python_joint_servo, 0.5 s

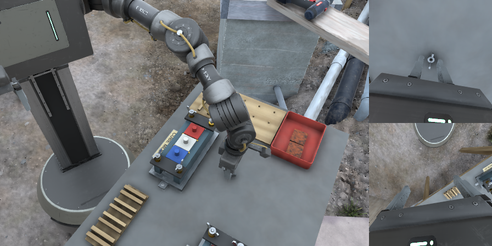R joints 142 20 -113 133 -53 33 -156, 361 -136 1138, 0 0 -100, 0 100 0, 110. L joints 90 20 -126 37 -66 28 -39, 675 381 871, 1 0 -100, 47 -88 0, 33. Torso joints 743. Base. Camera 1036 -23 1716, -54 35 -76, 53 85 1
right.servo_j([2.482, 0.354, -1.977, 2.322, -0.930, 0.580, -2.729])
right.gripper.move(0.110)
left.servo_j([1.579, 0.346, -2.206, 0.646, -1.155, 0.493, -0.673])
left.gripper.move(0.033)
torso.move(0.743)
base.move(0.000, 0.000, 0.000)

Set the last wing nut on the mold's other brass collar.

right.servo_j([2.482, 0.354, -1.978, 2.321, -0.930, 0.580, -2.730])
left.servo_j([1.543, 0.329, -2.217, 0.607, -1.128, 0.502, -0.670])
